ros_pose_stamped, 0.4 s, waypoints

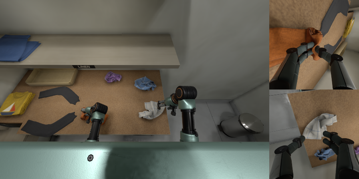R 381 -201 972, 9 17 -98, 9 98 18, 49, tips 0 -34 146, 12 32 146, -12 32 146. L 381 371 866, 15 69 -71, 16 69 70, 0, tips 0 9 146, 12 -8 147, -12 -7 148. Base. Head 0 58. Camera 121 0 1618, 53 0 -85, 0 -100 0
right_pose: {position: {x: 0.3811, y: -0.2011, z: 0.9718}, orientation: {x: 0.051, y: 0.994, z: 0.089, w: 0.038}}
right_gripper: {position: 0.0487}
right_thumb: {thumb_x: 0.0000, thumb_y: -0.0339, thumb_z: 0.1460}
right_index: {index_x: 0.0115, index_y: 0.0318, index_z: 0.1464}
right_middle: {middle_x: -0.0115, middle_y: 0.0321, middle_z: 0.1464}
left_pose: {position: {x: 0.3808, y: 0.3707, z: 0.8657}, orientation: {x: 0.102, y: 0.919, z: 0.379, w: 0.042}}
left_gripper: {position: 0.0000}
left_thumb: {thumb_x: 0.0000, thumb_y: 0.0091, thumb_z: 0.1455}
left_index: {index_x: 0.0115, index_y: -0.0075, index_z: 0.1466}
left_middle: {middle_x: -0.0115, middle_y: -0.0075, middle_z: 0.1476}
base: {forward: 0.0000, left: 0.0000, turn_left: 0.000}
head: {pan: 0.001, tilt: 1.012}

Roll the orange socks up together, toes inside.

right_pose: {position: {x: 0.3811, y: -0.2013, z: 0.9718}, orientation: {x: 0.051, y: 0.994, z: 0.089, w: 0.038}}
right_thumb: {thumb_x: 0.0000, thumb_y: -0.0336, thumb_z: 0.1459}
right_index: {index_x: 0.0115, index_y: 0.0322, index_z: 0.1462}
right_middle: {middle_x: -0.0115, middle_y: 0.0328, middle_z: 0.1461}
left_pose: {position: {x: 0.3761, y: 0.3540, z: 0.8580}, orientation: {x: 0.127, y: 0.906, z: 0.401, w: 0.056}}
left_thumb: {thumb_x: 0.0000, thumb_y: -0.0166, thumb_z: 0.1305}
left_index: {index_x: 0.0115, index_y: 0.0124, index_z: 0.1367}
left_middle: {middle_x: -0.0115, middle_y: 0.0148, middle_z: 0.1361}
base: {forward: 0.0000, left: -0.0002, turn_left: 0.000}
head: {pan: 0.000, tilt: 1.011}
